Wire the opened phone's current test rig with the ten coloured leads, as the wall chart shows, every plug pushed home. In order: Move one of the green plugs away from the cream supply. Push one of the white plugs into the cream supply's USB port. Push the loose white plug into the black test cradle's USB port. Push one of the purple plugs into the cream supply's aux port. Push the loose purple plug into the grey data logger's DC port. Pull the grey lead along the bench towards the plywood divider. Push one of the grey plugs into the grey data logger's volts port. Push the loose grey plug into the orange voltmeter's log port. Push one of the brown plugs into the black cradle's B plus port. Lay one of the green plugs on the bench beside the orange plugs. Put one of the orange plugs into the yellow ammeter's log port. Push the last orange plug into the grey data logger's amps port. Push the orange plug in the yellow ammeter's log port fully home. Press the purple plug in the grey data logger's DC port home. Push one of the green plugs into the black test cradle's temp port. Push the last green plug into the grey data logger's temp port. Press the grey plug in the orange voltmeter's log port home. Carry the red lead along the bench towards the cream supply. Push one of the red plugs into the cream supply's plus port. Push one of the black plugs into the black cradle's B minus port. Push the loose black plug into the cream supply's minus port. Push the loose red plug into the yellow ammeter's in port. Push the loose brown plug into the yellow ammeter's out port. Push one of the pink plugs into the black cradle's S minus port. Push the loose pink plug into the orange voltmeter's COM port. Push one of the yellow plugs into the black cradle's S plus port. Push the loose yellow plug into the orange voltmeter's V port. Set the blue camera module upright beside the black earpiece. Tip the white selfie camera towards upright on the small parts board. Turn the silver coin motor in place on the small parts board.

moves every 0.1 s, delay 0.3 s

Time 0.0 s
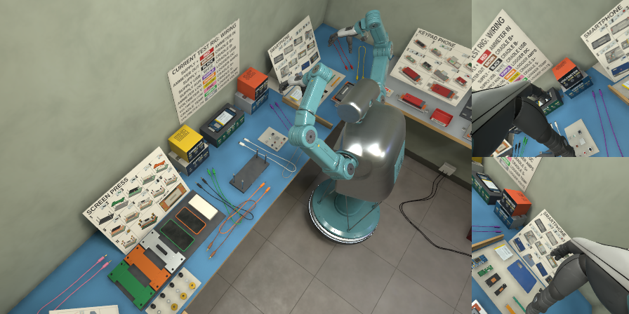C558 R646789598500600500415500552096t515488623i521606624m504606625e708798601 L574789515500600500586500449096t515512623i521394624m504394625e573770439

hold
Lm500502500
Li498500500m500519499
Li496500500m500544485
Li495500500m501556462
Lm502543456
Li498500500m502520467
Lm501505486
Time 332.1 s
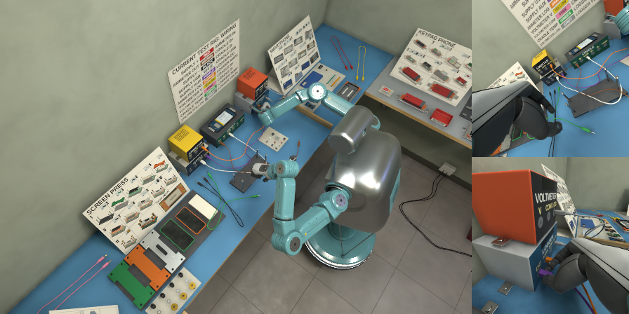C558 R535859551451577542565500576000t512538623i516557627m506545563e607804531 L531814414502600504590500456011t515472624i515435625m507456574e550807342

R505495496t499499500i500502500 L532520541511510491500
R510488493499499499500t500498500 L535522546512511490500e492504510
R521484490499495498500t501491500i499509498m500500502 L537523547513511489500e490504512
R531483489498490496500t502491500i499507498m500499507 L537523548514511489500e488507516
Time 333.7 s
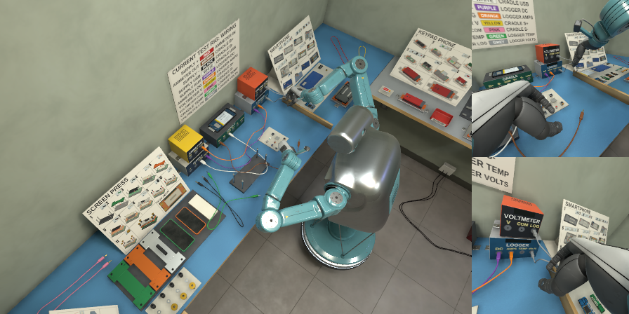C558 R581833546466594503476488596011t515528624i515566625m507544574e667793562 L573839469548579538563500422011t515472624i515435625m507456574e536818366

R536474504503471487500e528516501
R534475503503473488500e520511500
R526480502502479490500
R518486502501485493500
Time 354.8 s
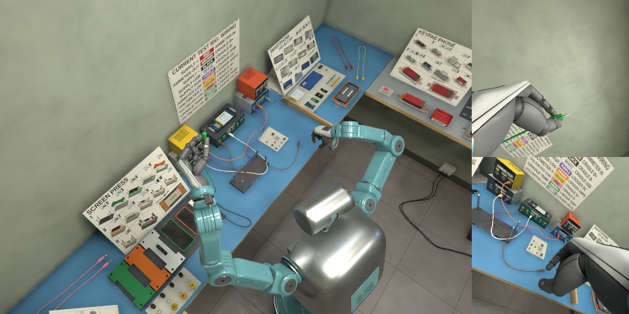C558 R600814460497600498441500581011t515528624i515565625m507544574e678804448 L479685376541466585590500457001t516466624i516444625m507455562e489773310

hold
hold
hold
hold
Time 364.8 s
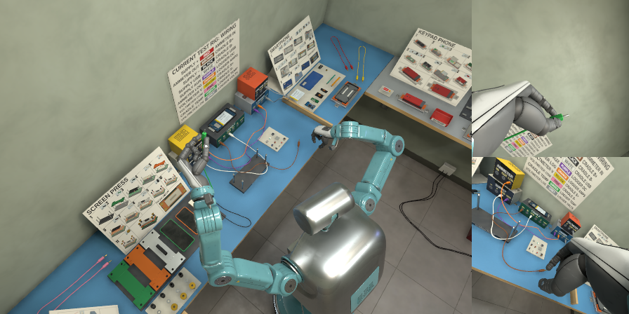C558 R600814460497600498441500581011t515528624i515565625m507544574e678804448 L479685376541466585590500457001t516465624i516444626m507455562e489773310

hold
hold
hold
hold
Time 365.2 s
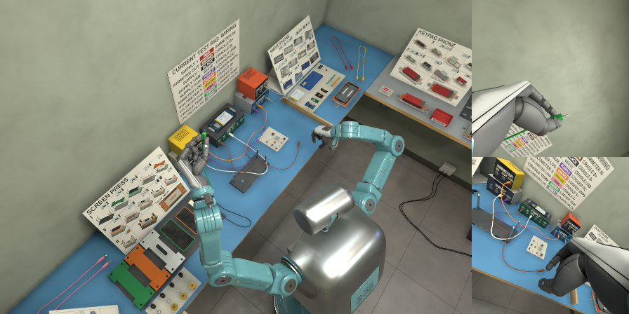C558 R600814460497600498441500581011t515528624i515565625m507544574e678804448 L479685376541466585590500457001t516465624i516444626m507455562e489773310

hold
hold
hold
hold
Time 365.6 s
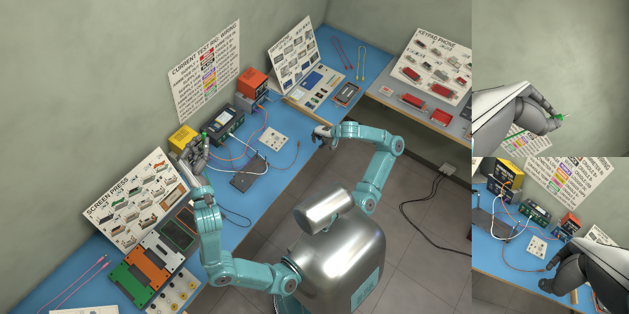C558 R600814460497600498441500581011t515528624i515565625m507544574e678804448 L479685376541466585590500457001t516465624i516444626m507455562e489773310

hold
hold
hold
hold
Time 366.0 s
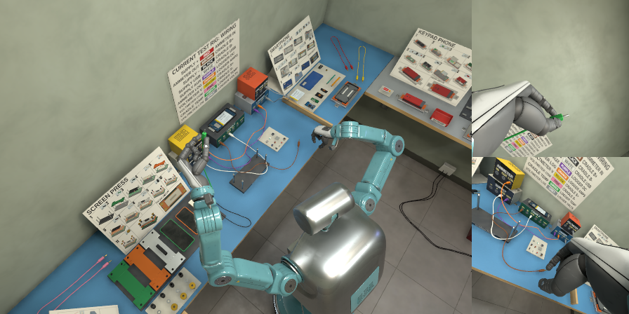C558 R600814460497600498441500581011t515528624i515565625m507544574e678804448 L479685376541466585590500457001t516465624i516444626m507455562e489773310

hold
hold
hold
hold
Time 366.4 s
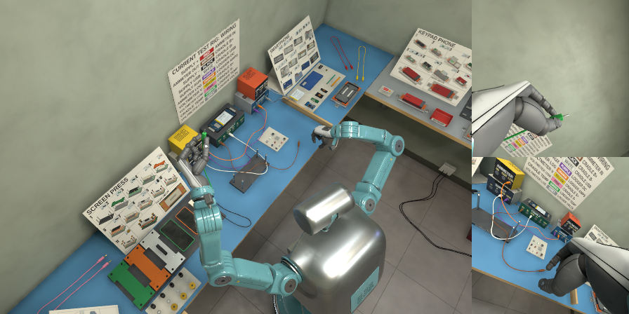C558 R600814460497600498441500581011t515528624i515565625m507544574e678804448 L479685376541466585590500457001t516465624i516444626m507455562e489773310

hold
hold
hold
hold
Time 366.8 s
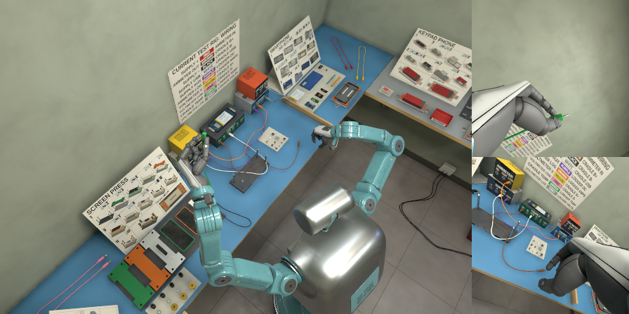C558 R600814460497600498441500581011t515528624i515565625m507544574e678804448 L479685376541466585590500457001t516465624i516444626m507455562e489773310

hold
hold
hold
hold
hold
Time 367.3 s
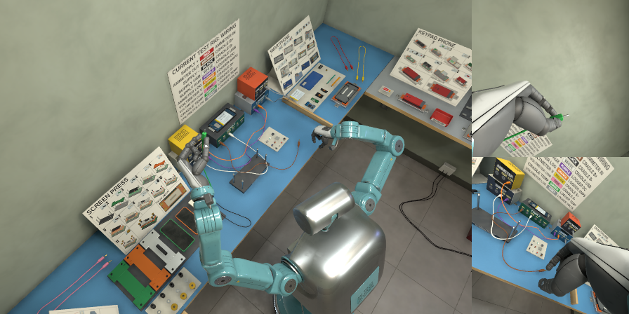C558 R600814460497600498441500581011t515528624i515565625m507544574e678804448 L479685376541466585590500457001t516465624i516444626m507455562e489773310

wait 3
B499494500
B496481500
B493466500
B491454499
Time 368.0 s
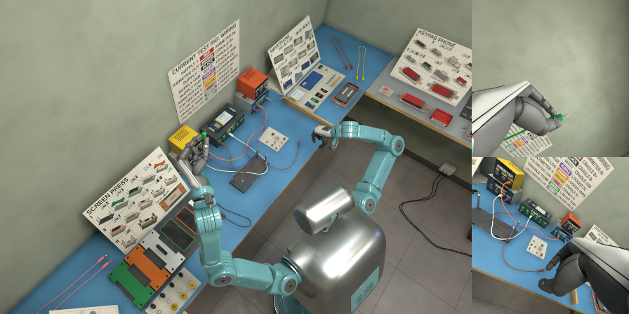C558 R600814460497600498441500581011t515528624i515565625m507544574e679804449 L479685376541466585590500457001t516465624i516444626m507455562e490773310

B490448499
B490449500
L500500500 B491457500
B494469500
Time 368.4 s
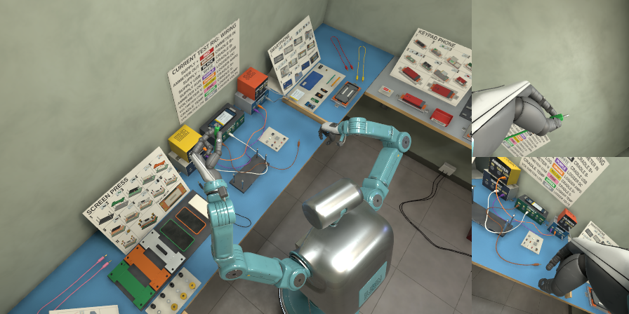C558 R614814467497600498442500581011t515528624i515565625m507544574e695804457 L494685384541466585590500457001t516465624i516444626m507455562e506773319

B497485500
B500494500
B502492500
B503483501
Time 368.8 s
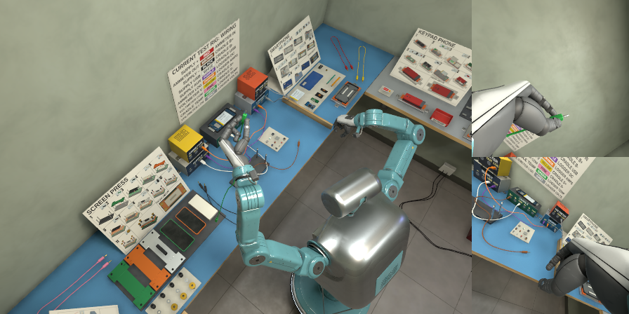C558 R630814476497600498441500581011t515528624i515565625m507544574e708804464 L510685393541466585590500457001t516465624i516444626m507455562e519773326

B504473501
B506464501
B507456502
B508449503
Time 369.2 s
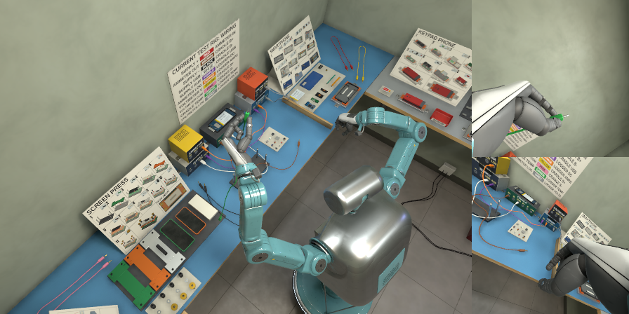C558 R634814481497600498441500581011t515528624i515565625m507544574e712804470 L514685398541466585590500457001t516465624i516444626m507455562e523773331

B509443503
B509439503
B510436503
B511434503
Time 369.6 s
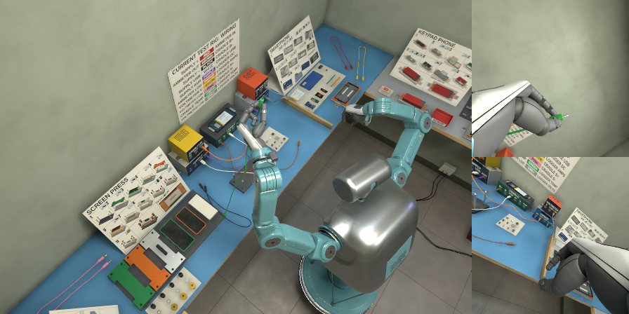C558 R645814495497600498441500581011t515528624i515565625m507544574e725804487 L525685411540466585590500457001t516465624i516444626m507455562e538773347

B511432503
B511432503
B511433504
B510435504
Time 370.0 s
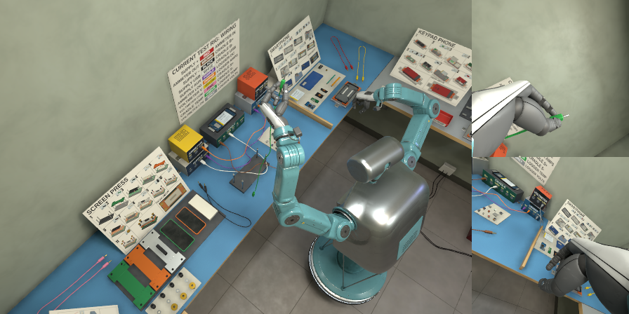C558 R663814517497600498440500580011t515528624i515565625m507544574e743804509 L544685431539466585591500458001t516465624i516444626m507455562e557773368

B509438503
B509442502
B509448502
B507455502
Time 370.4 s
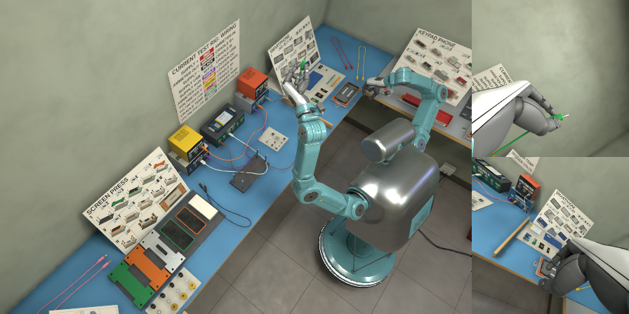C558 R680814539497600498439500579011t515528624i515565625m507544574e761804532 L562685453538466586591500459001t516465624i516444626m507455562e576773389

B506462502
B505470502
B504478501
B502486501
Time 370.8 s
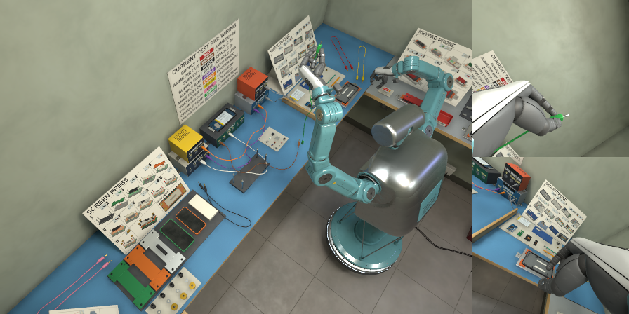C558 R694814556497600498439500579011t515528624i515565625m507544574e773804549 L576685469538466586592500460001t516465624i516444626m507455562e589773404

B501494501
B507493502
B517485504
B528474506
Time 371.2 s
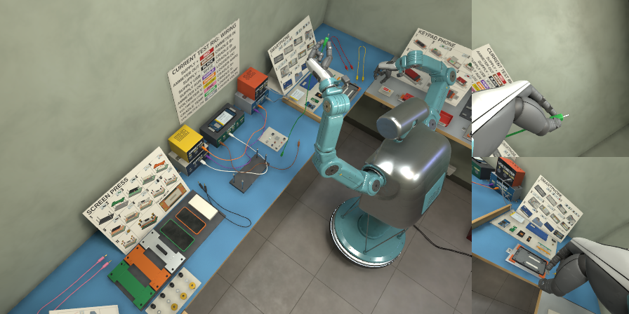C558 R699814563497600498438500579011t515528624i515565625m507544574e777804554 L582685475537466586592500460001t516465624i516444626m507455562e594773409

B536465508
B541461510
B542460510
B539463509
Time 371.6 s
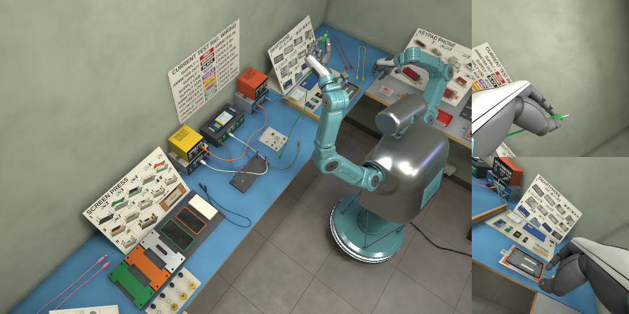C558 R697814574497600498437500578011t515528624i515565625m507544574e775804570 L581685485536466587592500461001t516465624i516444626m507455562e594773421

B533469508
B523478506
B512488503
hold
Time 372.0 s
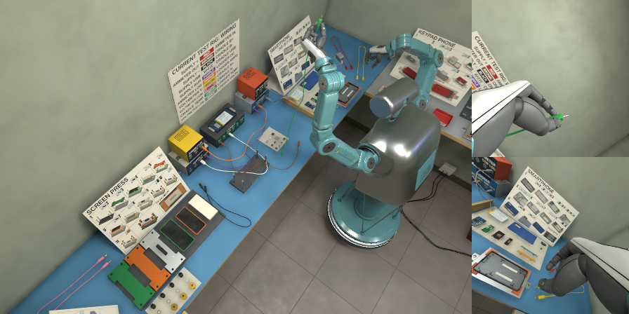C558 R693814600497600498435500576011t515528624i515565625m507544574e771804595 L579685508534466588593500464001t516465624i516444626m507455562e594773441

hold
hold
hold
hold
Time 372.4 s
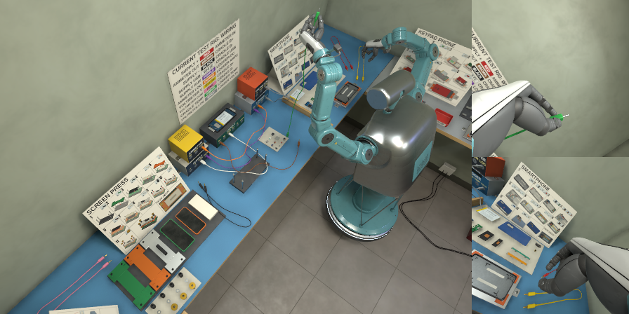C558 R692814604497600498434500576011t515528624i515565625m507544574e770804599 L579685511533466588594500465001t516465624i516444626m507455562e595773445

hold
hold
hold
hold
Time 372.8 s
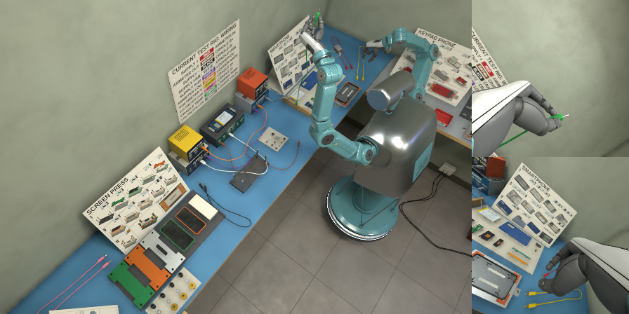C558 R692814604497600498434500576011t515528624i515565625m507544574e770804599 L579685510533466588594500465001t516465624i516444626m507455562e595773445

hold
hold
hold
hold
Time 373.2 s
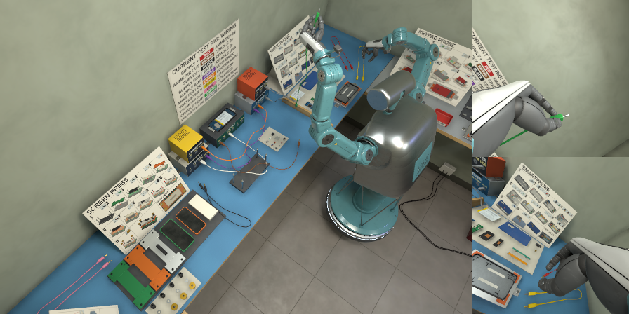C558 R692814604497600498434500576011t515528624i515565625m507544574e770804599 L579685510533466588594500465001t516465624i516444626m507455562e595773445

hold
hold
hold
hold
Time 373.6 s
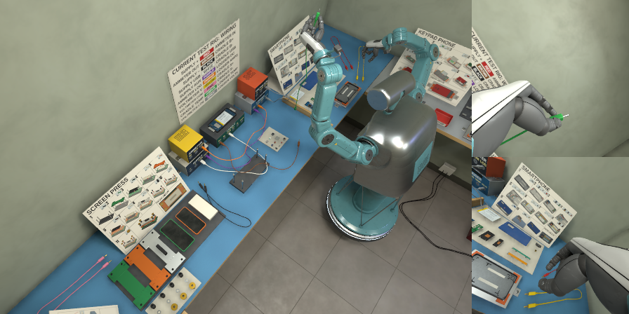C558 R692814604497600498434500576011t515528624i515565625m507544574e770804599 L579685510533466588594500465001t516465624i516444626m507455562e595773445

hold
hold
hold
hold
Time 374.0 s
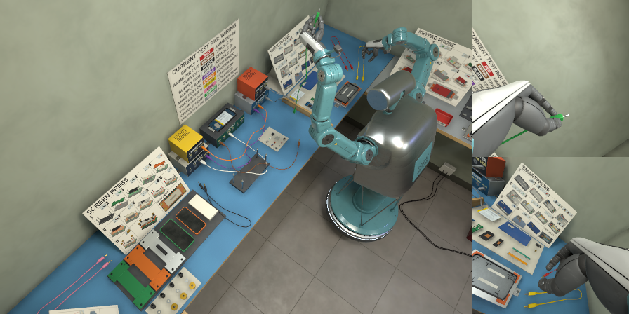C558 R692814604497600498434500576011t515528624i515565625m507544574e770804599 L579685510533466588594500465001t516465624i516444626m507455562e595773445

hold
hold
hold
hold
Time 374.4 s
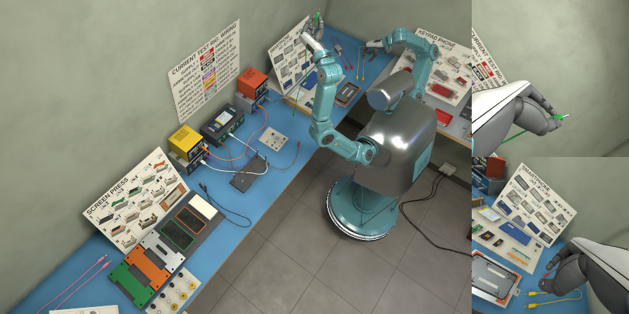C558 R692814604497600498434500576011t515528624i515565625m507544574e770804599 L579685510533466588594500465001t516465624i516444626m507455562e595773445

hold
hold
hold
hold
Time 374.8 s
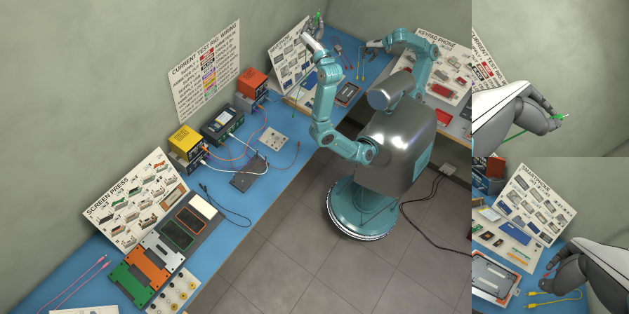C558 R692814604497600498434500576011t515528624i515565625m507544574e770804599 L579685510533466588594500465001t516465624i516444626m507455562e595773445

hold
hold
hold
hold
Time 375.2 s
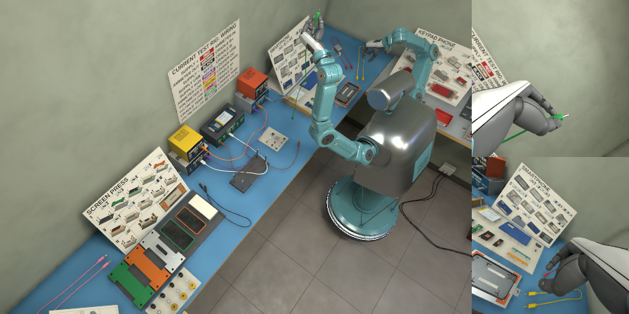C558 R692814604497600498434500576011t515528624i515565625m507544574e770804599 L579685510533466588594500465001t516465624i516444626m507455562e595773445

hold
hold
hold
hold
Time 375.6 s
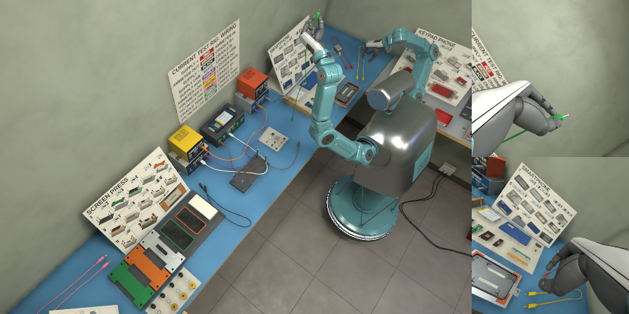C558 R692814604497600498434500576011t515528624i515565625m507544574e770804599 L579685510533466588594500465001t516465624i516444626m507455562e595773445

hold
hold
hold
hold
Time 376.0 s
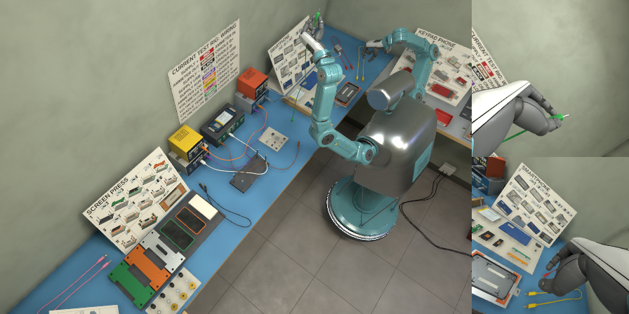C558 R692814604497600498434500576011t515528624i515565625m507544574e770804599 L579685510533466588594500465001t516465624i516444626m507455562e595773445

hold
hold
hold
hold
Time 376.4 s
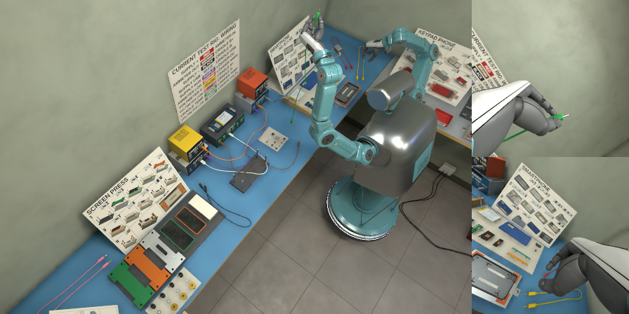C558 R692814604497600498434500576011t515528624i515565625m507544574e770804599 L579685510533466588594500465001t516465624i516444626m507455562e595773445

hold
hold
hold
hold
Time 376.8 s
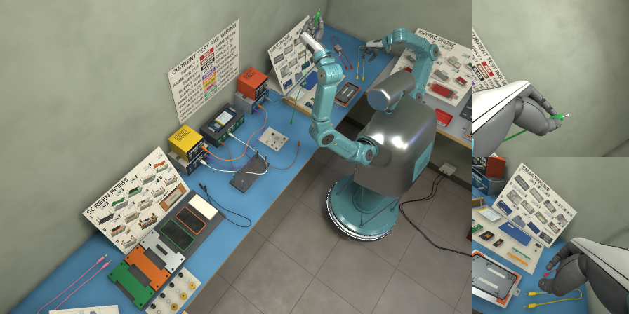C558 R692814604497600498434500576011t515528624i515565625m507544574e770804599 L579685510533466588594500465001t516465624i516444626m507455562e595773445

Lt501493498i501508497
hold
hold
hold
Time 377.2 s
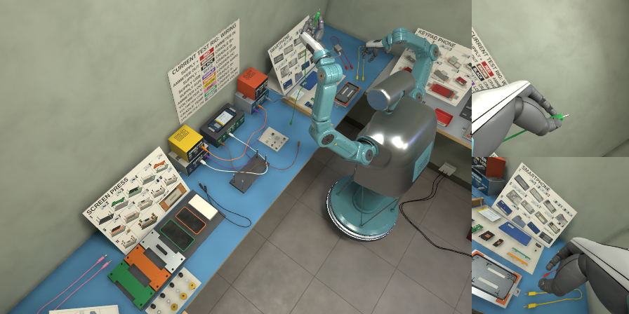C558 R692814604497600498434500576011t515528624i515565625m507544574e770804599 L579685510533466588594500465001t516465624i516444626m507455562e595773445

hold
hold
hold
hold
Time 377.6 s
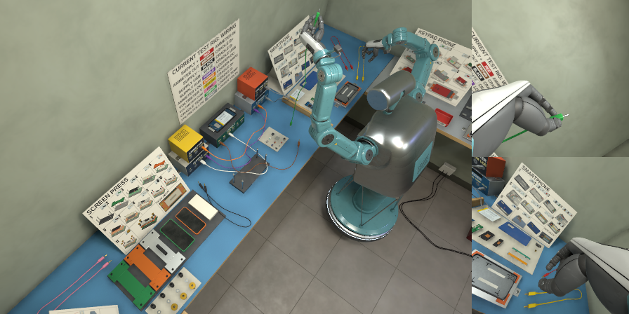C558 R692814604497600498434500576011t515528624i515565625m507544574e770804599 L579685510533466588594500465001t516465624i516444625m507455562e595773445

hold
hold
hold
hold
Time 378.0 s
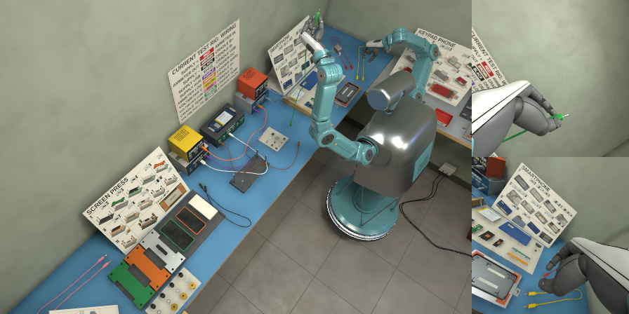C558 R692814604497600498434500576011t515528624i515565625m507544574e770804599 L579685510533466588594500465001t516465624i516444625m507455562e595773445

hold
hold
hold
hold
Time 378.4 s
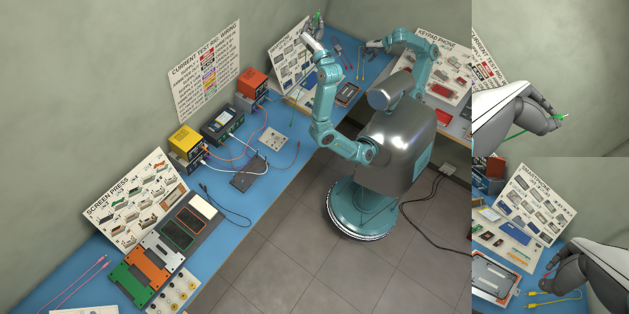C558 R692814604497600498434500576011t515528624i515565625m507544574e770804599 L579685510533466588594500465001t516465624i516444625m507455562e595773445

hold
hold
hold
hold
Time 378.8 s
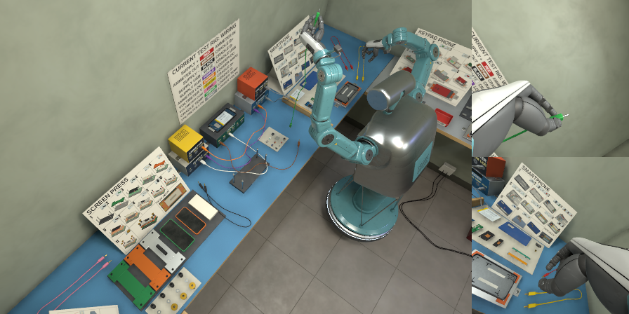C558 R692814604497600498434500576011t515528624i515565625m507544574e770804599 L579685510533466588594500465001t516465624i516444625m507455562e595773445

hold
hold
hold
hold
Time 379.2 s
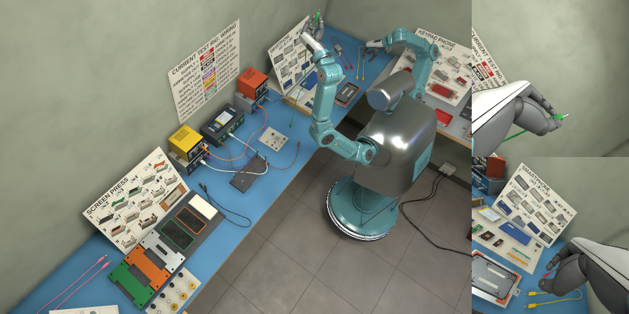C558 R692814604497600498434500576011t515528624i515565625m507544574e770804599 L579685510533466588594500465001t516465624i516444625m507455562e595773445

hold
hold
hold
hold
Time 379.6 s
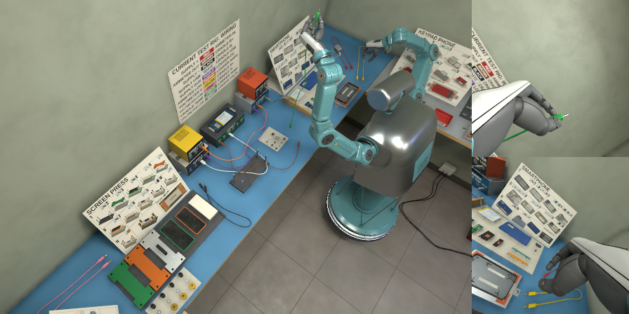C558 R692814604497600498434500576011t515528624i515565625m507544574e770804599 L579685510533466588594500465001t516465624i516444625m507455562e595773445

hold
hold
hold
hold
L500500501
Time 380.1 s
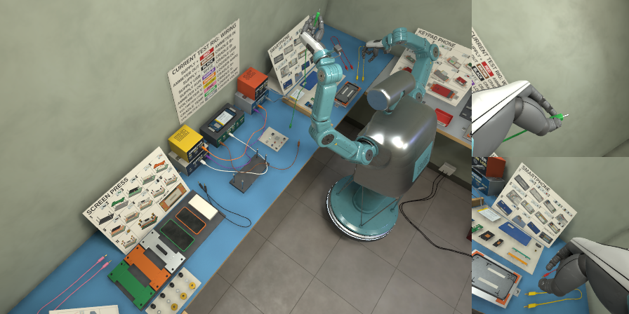C558 R692814604497600498434500576011t515528624i515565625m507544574e770804599 L579685510533466588594500465001t516465624i516444625m507455562e595773445

L500501502
L500502505
L500502507
L501503510500501500500
L501505513
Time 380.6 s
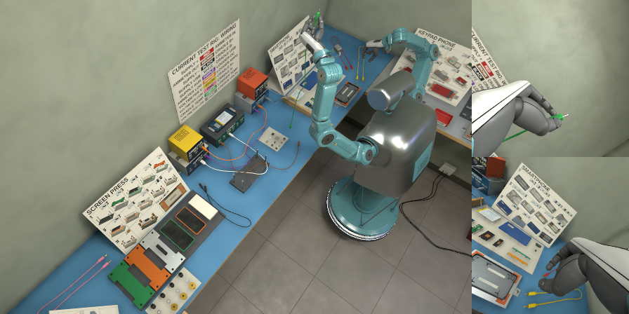C558 R692814604497600498434500576011t515528624i515565625m507544574e770804599 L579685511533466588594500465001t516465624i516444625m507455562e594773445

L501506517500502500500
L501507519
L501507520500502500500
L501507521
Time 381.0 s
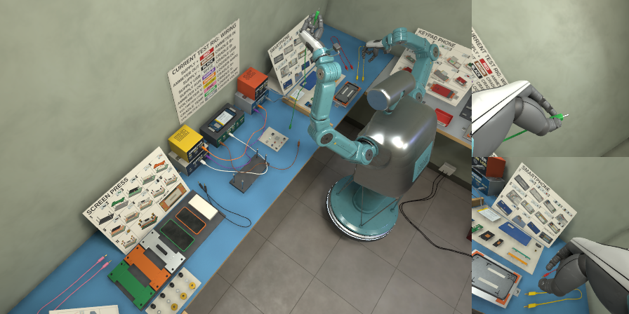C558 R692814604497600498434500576011t515528624i515565625m507544574e770804599 L580687517534466587593500463001t516465624i516444625m507455562e593775447

L501507522500502500500
L501508522
L501508521500501500500
L501508521500501500500
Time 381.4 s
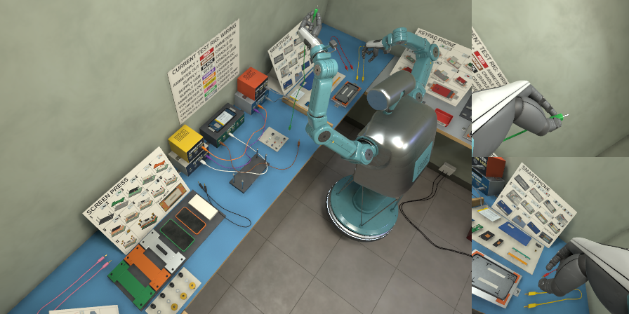C558 R692814604497600498434500576011t515528624i515565625m507544574e770804599 L580690524536466587592500462001t516465624i516444625m507455562e592776451

L502507521500502500500
L501507520
L500506518500501500500
L501505515500501500500
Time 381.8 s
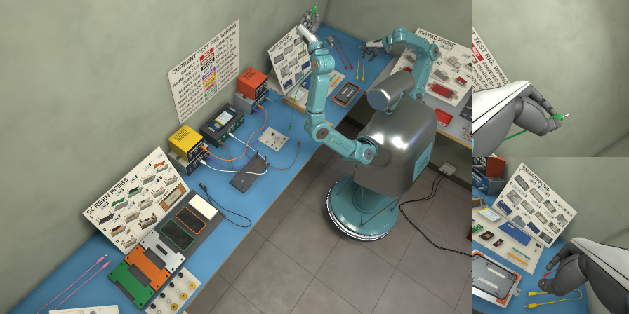C558 R692814604497600498434500576011t515528624i515565625m507544574e770804599 L581693533538466586591500460001t516465624i516444625m507455562e591777455

L501504512
L501503508500501500500
L500501505
L500501502
